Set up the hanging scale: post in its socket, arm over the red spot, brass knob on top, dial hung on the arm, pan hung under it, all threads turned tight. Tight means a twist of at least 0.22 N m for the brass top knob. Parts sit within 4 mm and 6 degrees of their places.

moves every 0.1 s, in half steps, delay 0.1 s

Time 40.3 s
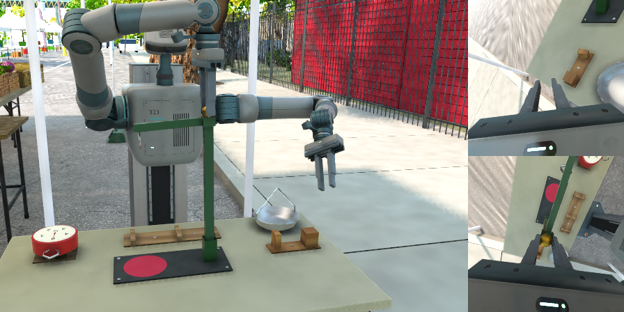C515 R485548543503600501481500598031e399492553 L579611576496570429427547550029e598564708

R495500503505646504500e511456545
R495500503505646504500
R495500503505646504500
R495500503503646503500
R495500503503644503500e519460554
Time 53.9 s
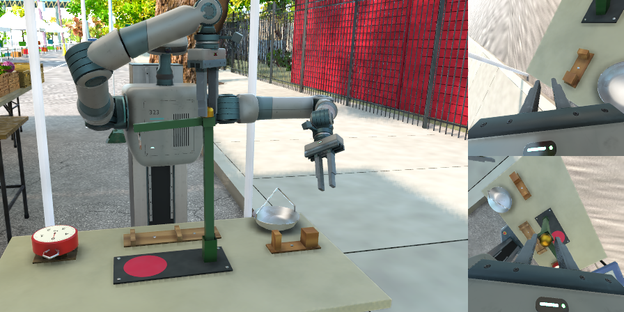C515 R484548543501600501456501410046e406515539 L579611576497570429427547550029e598564708

R496498501500498500460
R496498501500500500469
hold
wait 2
R496498501500546500500e492472512
R496498501502590501500
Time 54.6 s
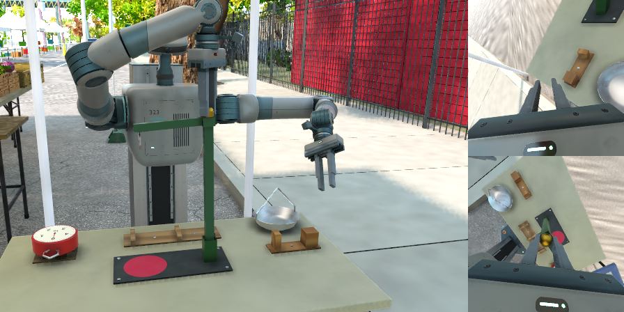C515 R484548543501600501453501412031e405515539 L580611576497570429427547550029e598564708

R496498501501626502500e487454523
R496498501501638502500
R496498501501644502500
R496498501501646502500e492458525
R496498501501646502500
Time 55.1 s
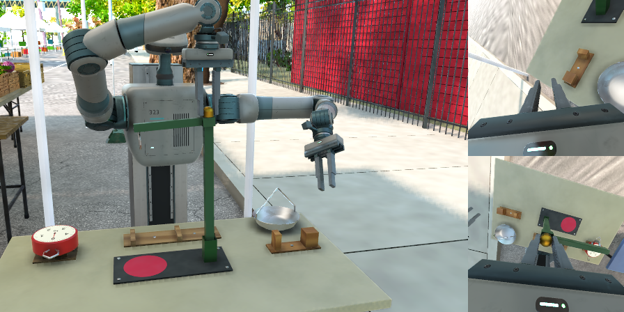C515 R485548543502600501401502485031e402506543 L579611576496570429427547550029e598564708

R496498501501646502500
R496498501501646502500e497456530
R496498501501646502500
R496498501501646502500
R496498501501646502500e503456537
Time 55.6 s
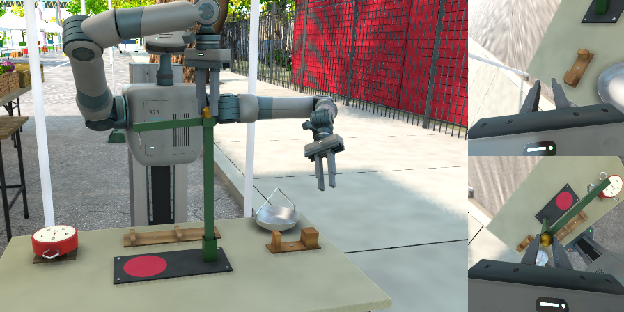C515 R485548543502600501436501577031e400497549 L579611576496570429427547550029e598564708

R496498501501644502500
R496498501501644502500
R496498501501644502500e509454545
R495498503501646502500
R495498503501646502500
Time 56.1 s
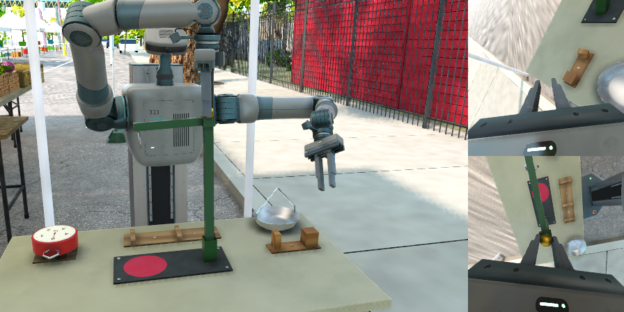C515 R485548543502600501531499595031e399488557 L579611576496570429427547550029e598564708

R495498503501646502500e518454551
R496498501503646503500
R496498501503646503500
R496498501501646502500e528460561
R496498501501644502500
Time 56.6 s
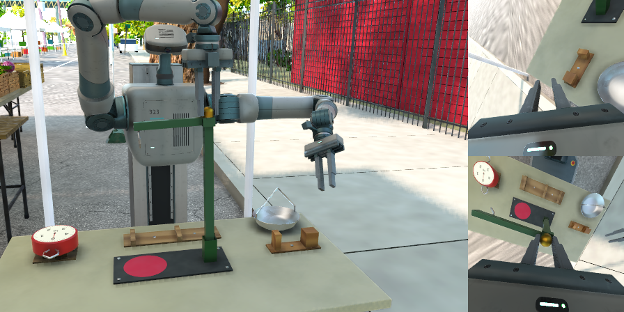C515 R485548543502600501597498523031e401479568 L579611576496570429427547550029e598564708

R496498501501644504500
R496498501501644504500e540464567
R496498501501646504500
R496498501501646504500
R496498501501642502500
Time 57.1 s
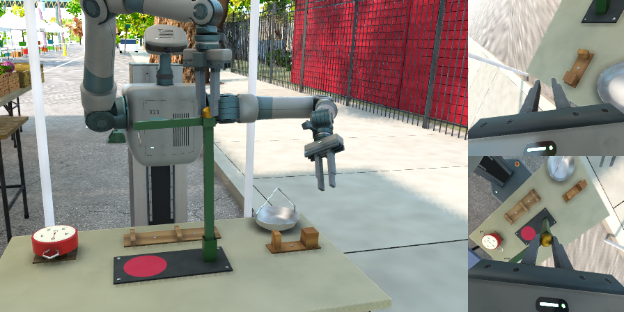C515 R485548543502600501571499429031e407472581 L579611576497570429427547550029e598564708

R496498501501634502500
R496498501501600502500
R496498501501560502500
hold
hold
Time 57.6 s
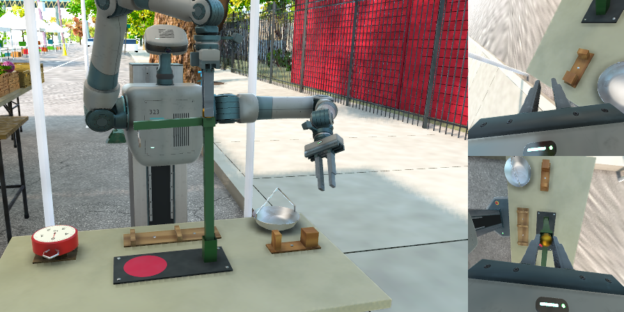C515 R485548543502600501515500401031e412469589 L580611576497570429427547550029e598564708

hold
hold
R495498503500500500515
hold
hold
hold
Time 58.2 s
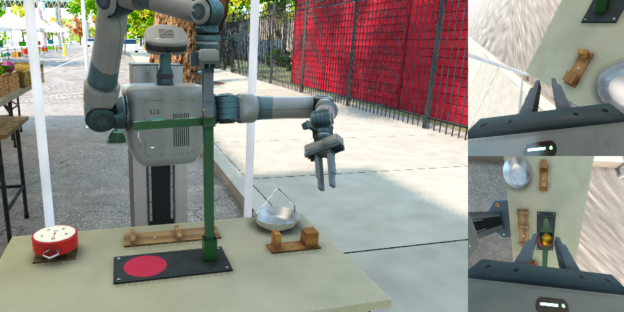C515 R484548543502600501514500401046e412469590 L579611576497570429427547550029e598564708

R498500501499482502500e492512472
R498500501500442500500e468526434
R498498501498402499500
R496498499499376498500
R496496499499364498500
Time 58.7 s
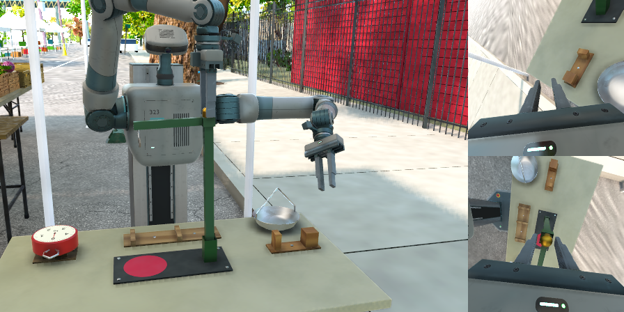C515 R484548543501600501546500411046e406473580 L580611576496570429427547550029e598564708

R498498501498360499500
R498498501498360499500
R498498501498358499500
R496498501499358498500
R498498501499358498500e488544444
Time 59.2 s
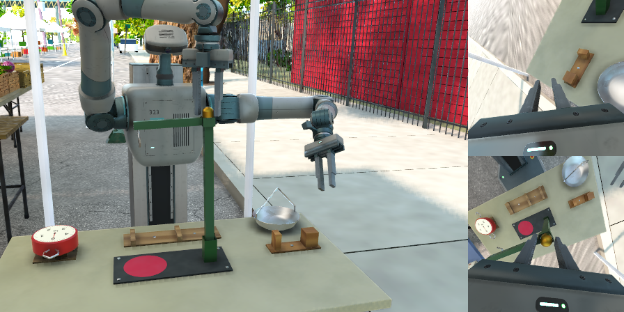C515 R484548543501600500599499489046e401481566 L580611576496570429427547550029e598564708

R498498501499360498500
R497498503498360499500
R498500501498358499500
R498500501498358499500e501546454
R496500501498358499500
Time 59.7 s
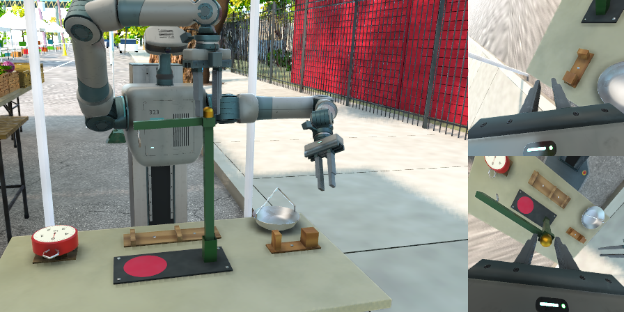C515 R484548543501600500563499577046e399490556 L579611576496570429427547550029e598564708

R496498501498358499500
R498498501498358499500e509544463
R498498501498360499500
R498498501498360499500
R498498501500358500500
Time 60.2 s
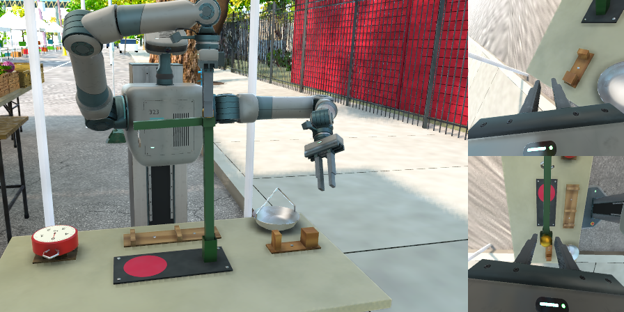C515 R484548543501600500470500595046e400498548 L579611576497570429427547550029e598564708

R498498501500358500500e514544473
R498500501498358499500
R498500501498376499500
R495500503498416499500
R496498501500456500500
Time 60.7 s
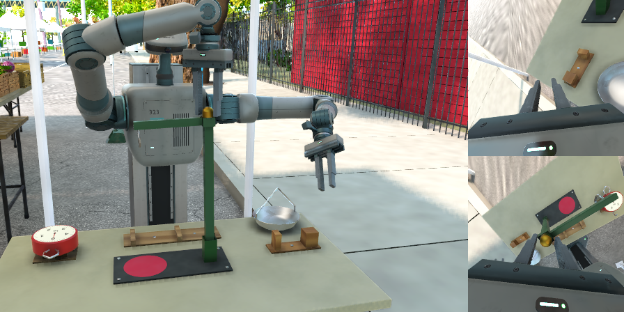C515 R484548543501600500405501531046e402506543 L579611576497570429427547550029e598564708

R496498501
R498498501500496500460
R497498503500500500460
R495498503500500500469
hold
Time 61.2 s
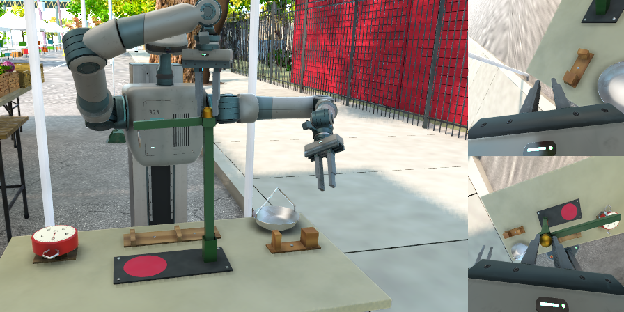C515 R484548543502600500402501519031e402507543 L580611576497570429427547550029e598564708

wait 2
R496498501500544500500e495464524
R496498501502588501500
R496498501502624501500e493442538
R496498501502638501500
R496498501501642502500
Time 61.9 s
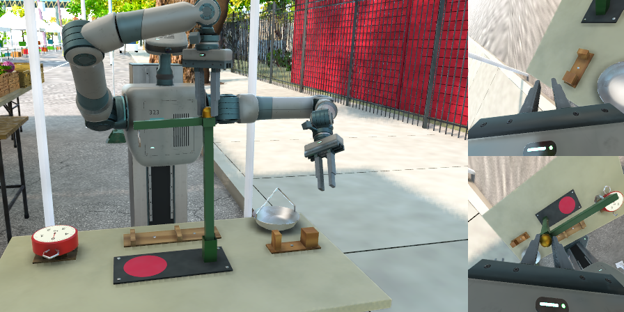C515 R484548543502600501421501561031e400499548 L579611576496570429427547550029e598564708

R498498501501642502500e503456537
R498498501501642502500
R498498501501642502500
R496498501501640502500
R496498501502636501500
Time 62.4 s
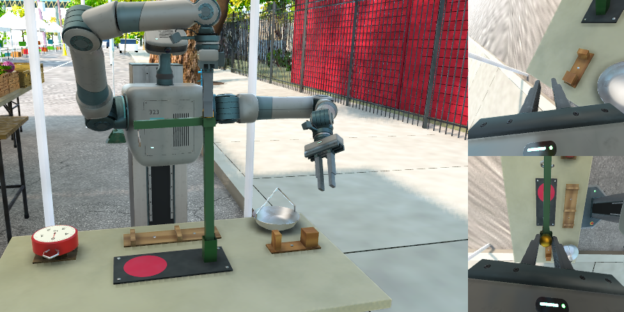C515 R484548543501600501518499598031e399490555 L579611576496570429427547550029e598564708

R496498501500636500500
R498498501499638502500
R498498501499640502500
R496498501501642502500e518458551
R496498501501642502500
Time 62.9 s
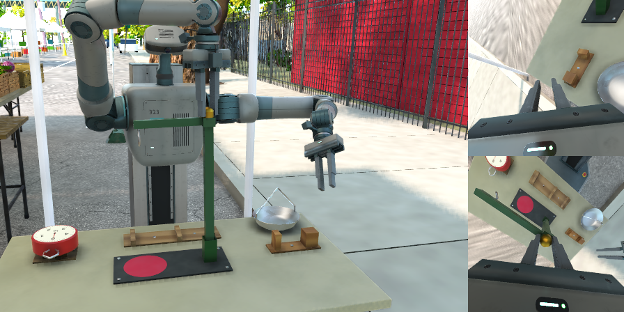C515 R484548543502600501587498550031e400483563 L579611576497570429427547550029e598564708

R496498501501642502500
R496498501501642502500
R496498501501640502500e533462564
R494498500499608502500
R494498500499564504500
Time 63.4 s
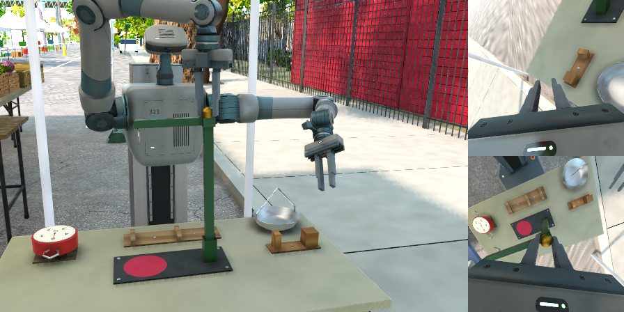C515 R485548543503600501589498455031e404475575 L580611576497570429427547550029e598564708

hold
hold
hold
R494498500499500502500
hold
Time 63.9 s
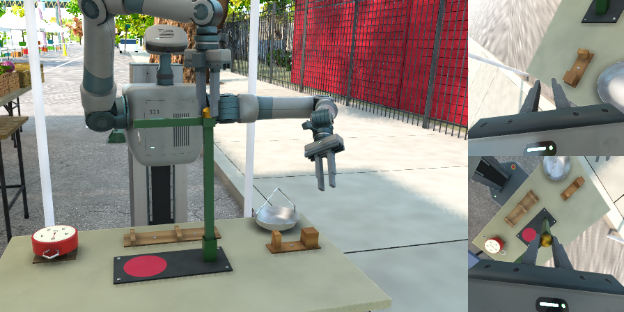C515 R485549543502600501579499439031e404474577 L580611576496570429427547550029e598564708

hold
R494498500499530502500e504510487
R494498500501558502500e501514477
R494498500501570502500e499518470
R494498500501564502500e501514477
R494498500501544502500
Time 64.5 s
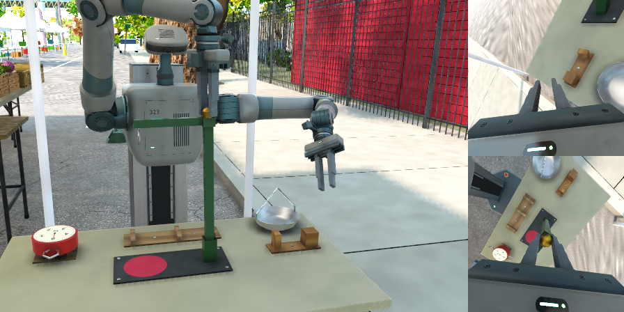C515 R485549543502600500556499417031e403475574 L580611576496570429427547550029e598564708

hold
hold
hold
hold
hold
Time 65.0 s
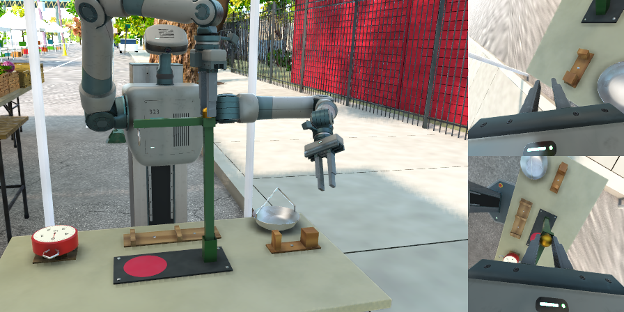C515 R485549543501600501548500412031e403476573 L580611576496570429427547550029e598564708

R494498500500504500519
hold
hold
hold
R499490504500500500504
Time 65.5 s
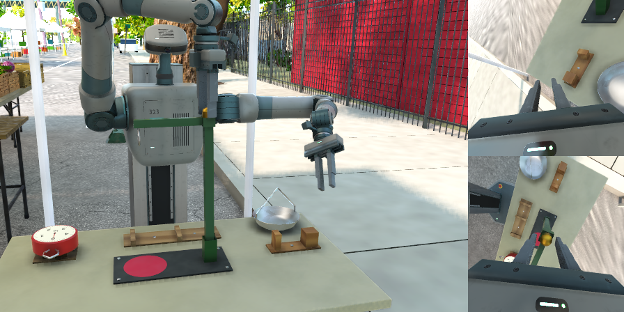C515 R484549543501600501547500412050e403476573 L579611576497570429427547550029e598564708

R497478503e505504497
R497458503500500500505e503504497
R496442501
R496436501500500500503
R496442501
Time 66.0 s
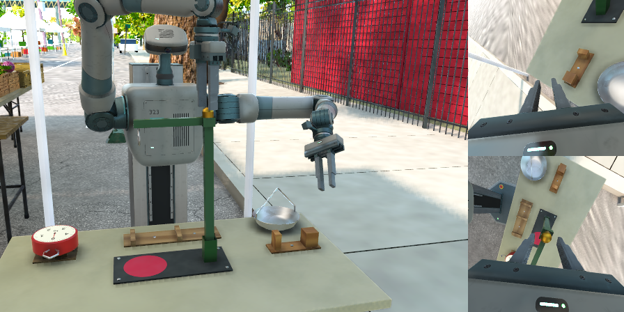C515 R484541543501600501547500412062e403475574 L579611576497570429427547550029e598564708

R498458501500478500500
R498476501498438499500
R498490501498402499500
R496496501498380499500
R496498501498370499500
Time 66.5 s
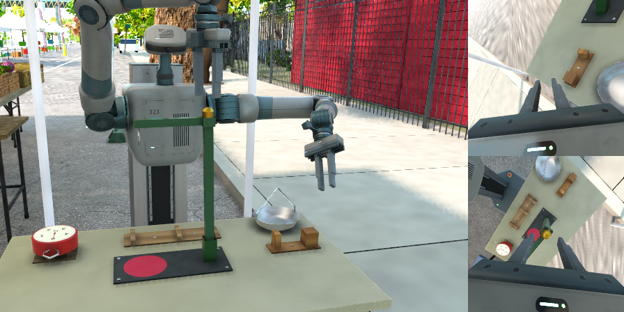C515 R484536543501600500580499440062e403478569 L579611576497570429427547550029e598564708

R496498501498368499500
R498498501498368499500e501536456
R498498501498368499500
R498498501498366499500
R498498501500366500500
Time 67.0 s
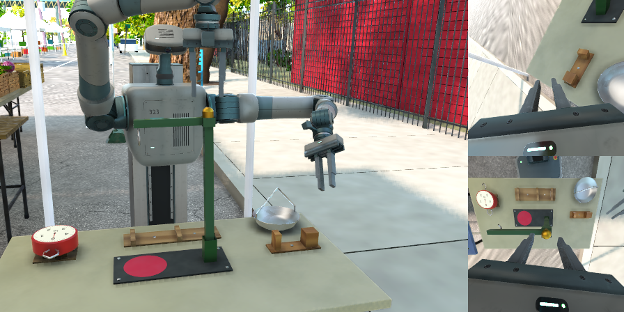C515 R484535543501600500596499528062e401485560 L579611576497570429427547550029e598564708

R498500501500366500500
R498500501500368500500e508538467
R498500501499368498500
R495498503499368498500
R495498503498388499500
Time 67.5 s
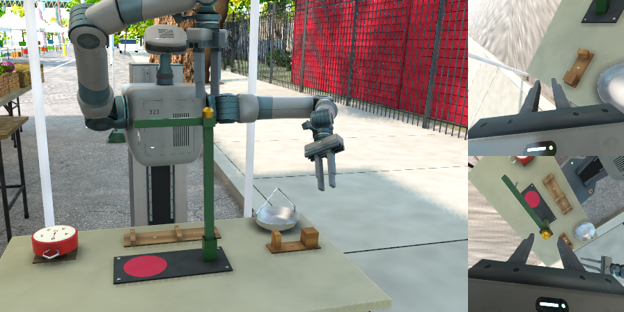C515 R484535543501600500534499594062e402493553 L579611576496570429427547550029e598564708

R496498501500428500500
hold
hold
hold
hold
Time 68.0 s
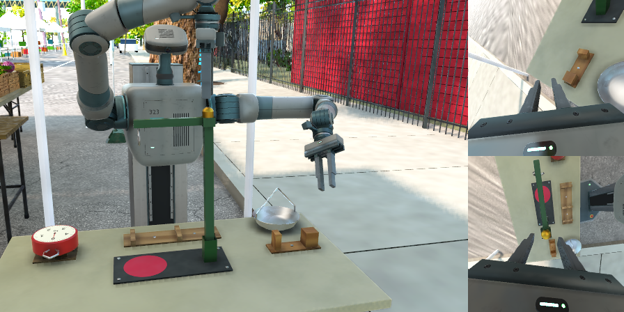C515 R484535543501600501503499600062e403496551 L579611576497570429427547550029e598564708

hold
B496496501
B489488502
B480479503
B473472504
B467465505
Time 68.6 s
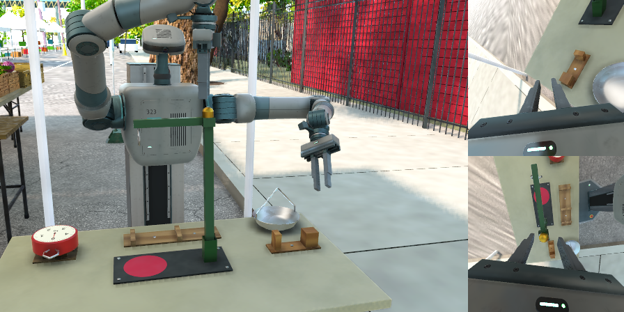C515 R478536547501600501503499600062e393495555 L573612580497570429427546549029e587564714

B462459506
B458456507
B456454508
B456453508
B457453507
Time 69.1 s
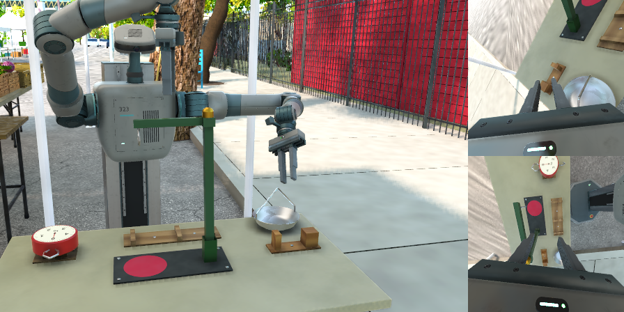C515 R450535561501600501500499600062e366496567 L545611597499570429425547547029e555564731

R498500499 B458456507
B462460507
B467465506
B473472504
B480479503
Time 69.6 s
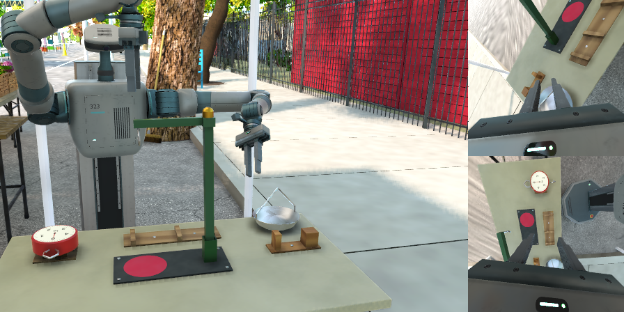C515 R425535573501600501498499600062e343496577 L518611611501570429424547545029e527564744

B488487502
hold
hold
hold
hold
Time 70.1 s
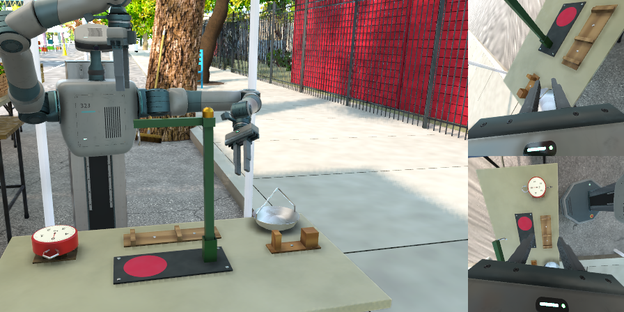C515 R420536575501600501498499600062e339496578 L513611614501570429424547545029e523564746

hold
hold
hold
hold
hold
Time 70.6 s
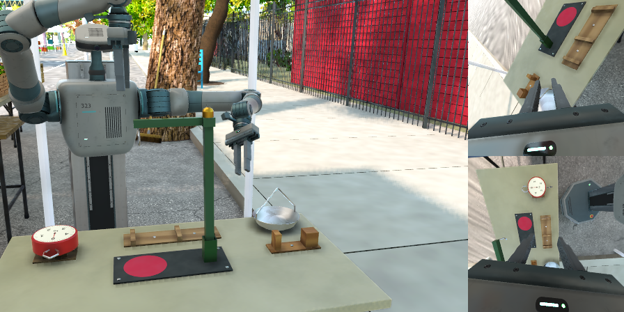C515 R420535575501600501497499600062e338496578 L513611614501570429424547545029e523564746

hold
hold
R491512496501492498500e493500497 L515504506
R485528490503484499500e479502492 L536512511
R475552482503474497500e465520474 L558522517
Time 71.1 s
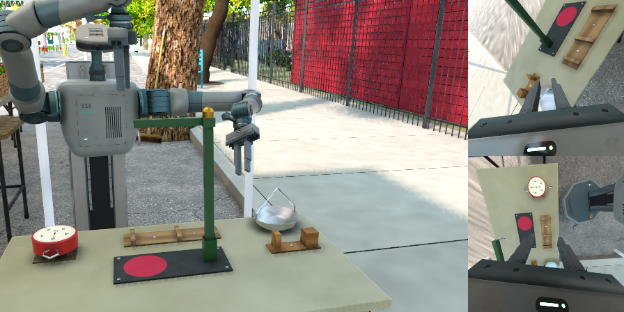C515 R419537575501600501495499600062e337496578 L514612614501570429424547545029e523564747

R466570477506464496500e456542458 L571526522
R462586471507456494500e450560445 L576528524
R459592468507452494500 L581528524
R456594469507452494500 L580530526
R456594469507452494500 L582532526
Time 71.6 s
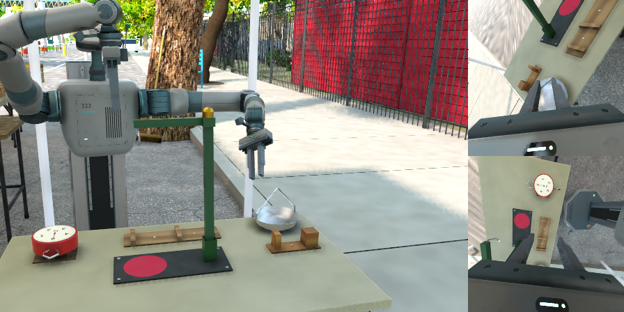C515 R413552569504600505469496595062e327506568 L529617618500570429424546545029e521565752

R456596469508452495500 L582532526
R455596466508450495500 L583530524
R456596464508450495500 L581530524501498498500
R455596462507450494500 L579528523
R455596462507452494500e458578469 L571524522
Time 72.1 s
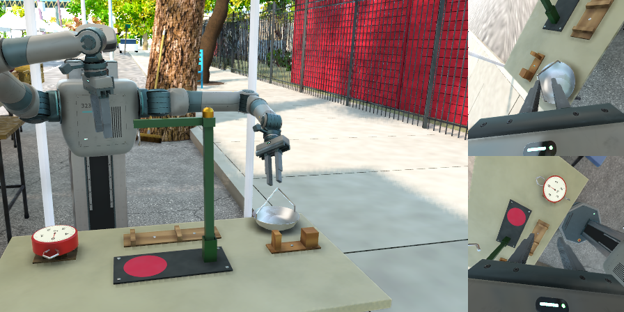C515 R405572562504599512438493578062e317523558 L546624623501570429424546545029e520565752

R453598459507452494500e463576473 L559520520
R454598457507452494500e466576477 L537514514
R452598457507450494500e470580478 L519506507
R452600452507450494500e473578481
R452600452507450494500e476574485
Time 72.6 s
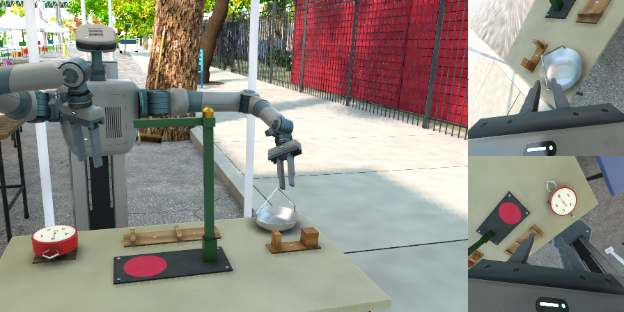C515 R396592553503598519415493552062e309539553 L555628626501570429424547545029e521566751

R451600448507450494500
R451600448507450494500
R450600445507452494500
R450602445507452494500
R451602443507450494500
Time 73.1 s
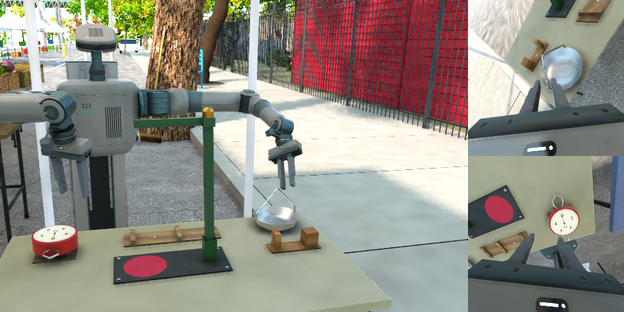C515 R387612542500597524402495520062e305553551 L555628626501571429424547545029e521565751

R451602443506450496500
R451598443504452495500
R453592448504454495500
R460576457504462495500
R470558467503472497500
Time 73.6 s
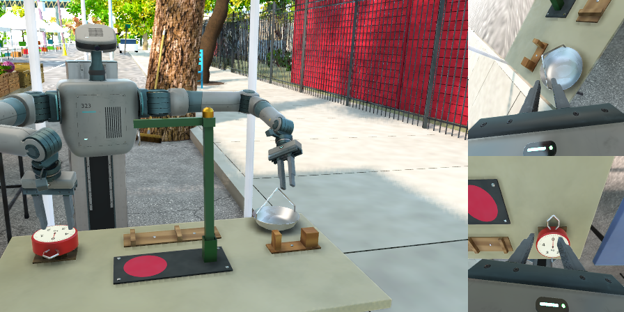C515 R377633531495596528401499486062e305565551 L555628626501571429424547545029e521565751

R482534480501482498500
hold
hold
hold
hold
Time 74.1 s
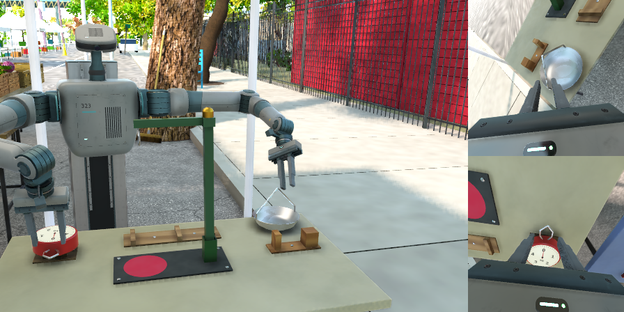C515 R375639528493596529403500476062e305567551 L555628626501571429424547545029e521565751

R496514505
R496530509500502500497e502512501
R494546515500502500497e497520501 Le500502496
R493556519e497524501
R492562521
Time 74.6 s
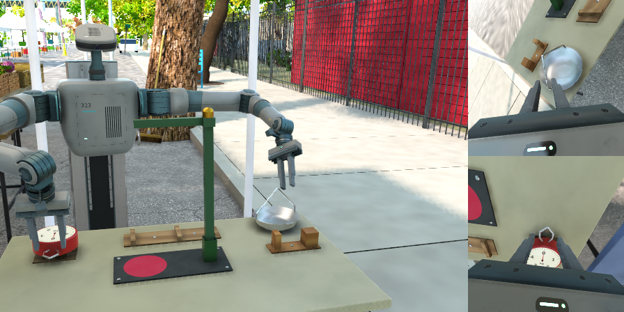C515 R374645529493596529403500476059e305570551 L555628626501570429424547545029e521566751

R492560521
R494554517
R494546515
R496530511
hold
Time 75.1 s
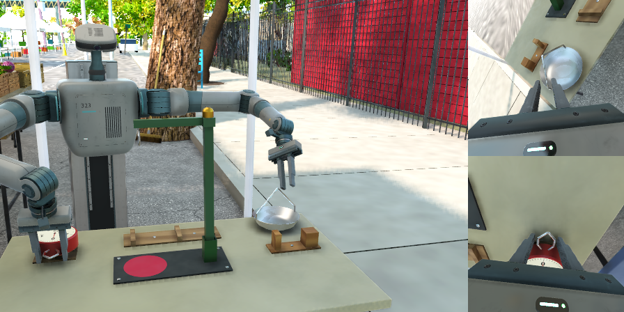C515 R373656533493596529403500477059e303575552 L555628626501571429424547545029e521566751

hold
R497500501500500500460
R498498499500500500460
R500498500500500500460
R499498502501500498490
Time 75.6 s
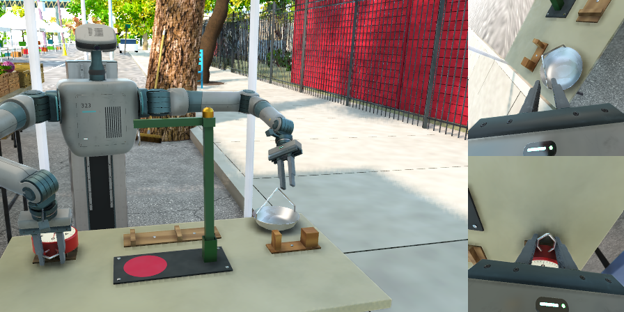C515 R373656533493596529403500477044e303576552 L555628626501571429424547545029e521566751

R499496502501500498490
R497480501500500500490
R497458501
R499434502
R501418503500500500500
R512406502493500497500
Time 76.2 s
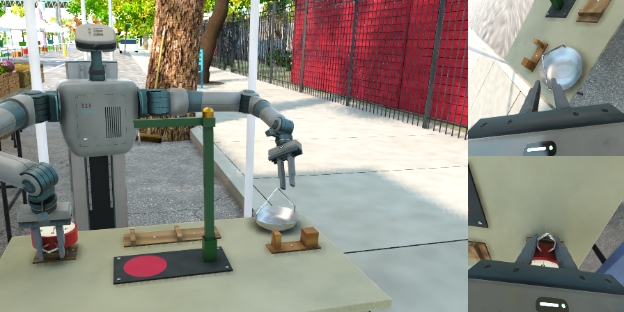C515 R373649533493596527403500477044e302572552 L555628626501571429424547545029e521566751

R525402503484500496500
R543402505475500493500
R557408508467500492500
R567412510459500489500
R571416510457500488500e526440499
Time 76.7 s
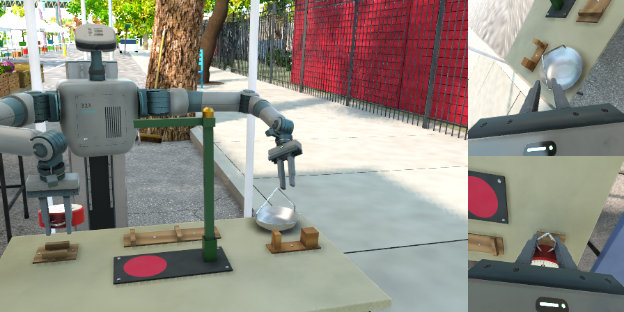C515 R382630534498600508403500477044e302561551 L555628626501571429424547545029e521566751

R574418508456500488500
R574418508456500488500
R575416511456498488500
R575414511455498490500
R575414511455498490500
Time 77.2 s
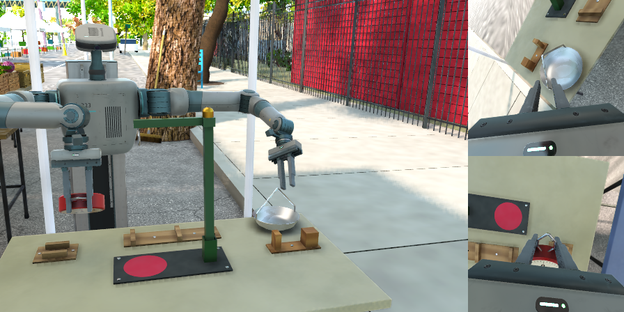C515 R398614535506597475403500476044e308549552 L555628626501571429424547545029e521565751

R573414510455500490500
R573414510456500488500
R573412510454500487500
R572412512454500487500
R572410512453500489500
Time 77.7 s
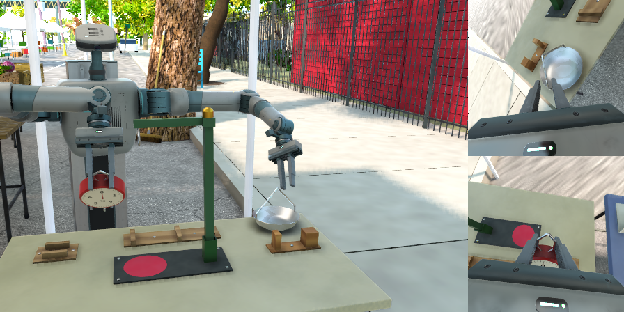C515 R413598536513582444403500477044e322539554 L555628626501571429424547545029e521565751

R574410515454500487500
R574410515453500489500
R572408514453500489500
R572410514455500490500
R569412504457500488500
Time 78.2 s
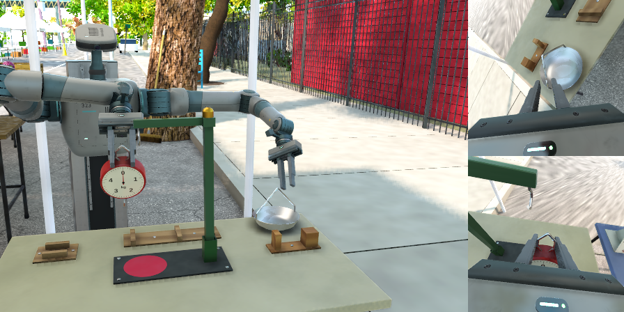C515 R429580539519557420403500477044e338529559 L555628626501571429424547545029e521565751

R562424493463500490500
R545446476473500492500
R528470466 L497496501
R511486470
hold
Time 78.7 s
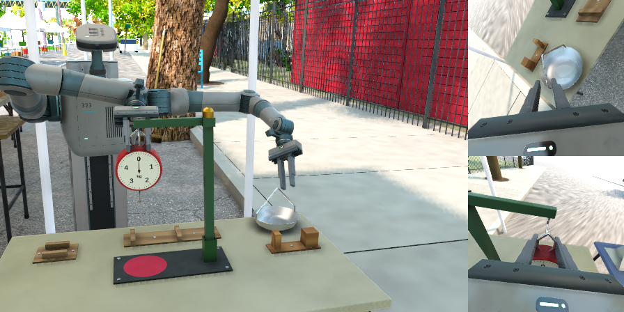C515 R438570534521542411403500477044e346526562 L556628626501571429424547545029e521565751

R500494496
hold
hold
hold
R498496495496498499500
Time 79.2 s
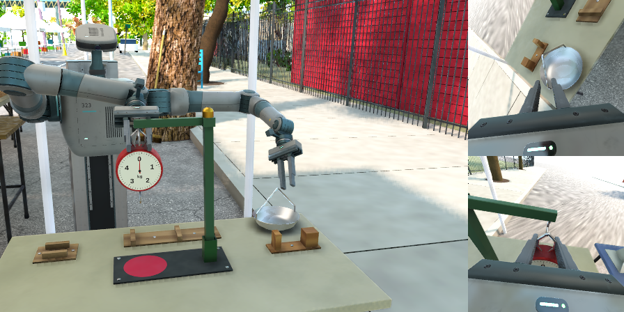C515 R439570533521541411403500477044e346526562 L556628626501571429424547545029e521565751

R500496487493498497500
R503494480488498498500
R505494476488498498500
R505496474486498497500
R505500474488500498500
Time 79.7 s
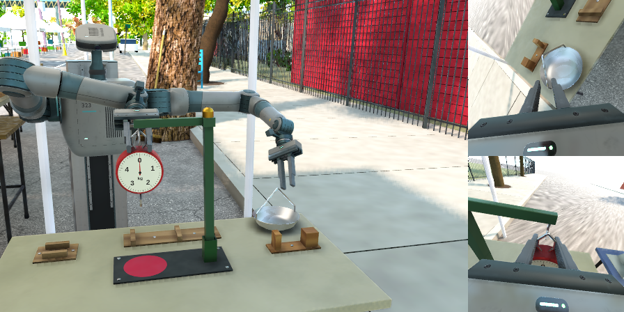C515 R440570529523535409403500476044e346527562 L556628626501571429424547545029e521565751

R503508474491500496500
R504514478494500498500
R502520484
R500520489
R500520496
